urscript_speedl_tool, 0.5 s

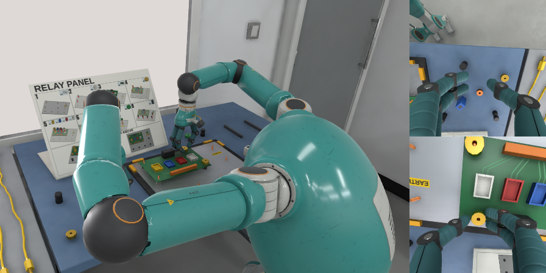R -26 574 1028, 0 100 0, -69 0 -72, 25, tips 0 -22 145, 12 20 146, -12 21 146. L -193 506 630, -1 100 1, -82 0 -58, 29, tips 0 24 145, 12 -23 146, -12 -22 146. Base. Camera 623, 4 46 89, 100 -8 0

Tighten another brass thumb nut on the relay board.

speedl(in_tool([-0.001, 0.001, -0.002, 0.00, 0.00, -0.81]), a=5) # right
rq_move(204) # right
set_thumb([0.000, 0.000, 0.000]) # right
set_index([0.000, 0.000, 0.000]) # right
set_middle([0.000, 0.000, 0.000]) # right
speedl(in_tool([0.000, 0.000, 0.000, 0.00, 0.00, 0.00]), a=5) # left
rq_move(196) # left
set_thumb([0.000, 0.000, 0.000]) # left
set_index([0.000, 0.000, 0.000]) # left
set_middle([0.000, 0.000, 0.000]) # left
set_base([0.000, 0.000, 0.000])
